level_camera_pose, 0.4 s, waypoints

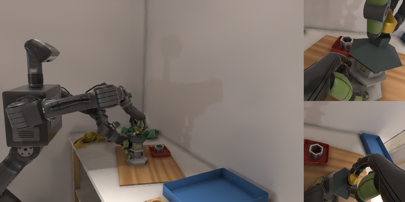R -64 384 1182, -3 100 2, 96 3 -26, 32, tips 15 24 124, 24 70 125, 6 70 125, -10 40 62, -22 39 56. L -74 528 1198, 47 74 -49, -72 1 -69, 43, tips 22 -7 125, 17 -86 126, 6 -44 72, -10 -41 64, -22 -39 58. Base. Camera 569, 1 18 98, 100 -3 0
R484596546497600502596503474032t500500500i500500500m500500500r500500500l500500500 L482632550547574451428501431043t500500500i500500500m500500500r500500500l500500500 B500500500

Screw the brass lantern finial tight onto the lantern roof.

R484596545497600502581502558025t500504500i500494501m500495500r500500504l501500504 L481635549545575452427500431043t493500500i498499500m500500499
